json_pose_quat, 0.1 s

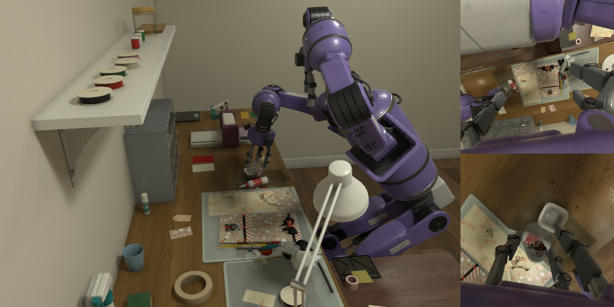R 481 -168 100, 18 -6 -98, -85 -52 -12, 62. L 328 108 474, -2 0 -100, 0 100 0, 128. Camera 681 1264 869, -6 -89 -45, -100 8 -3
{"right": {"position": [0.481, -0.168, 0.100], "rotation": [0.019, -0.866, 0.491, -0.093], "gripper": 0.062}, "left": {"position": [0.328, 0.108, 0.474], "rotation": [0.010, 0.000, -1.000, 0.001], "gripper": 0.128}}

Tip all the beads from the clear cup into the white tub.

{"right": {"position": [0.467, -0.184, 0.094], "rotation": [0.019, -0.855, 0.517, -0.045], "gripper": 0.060}, "left": {"position": [0.329, 0.109, 0.473]}}
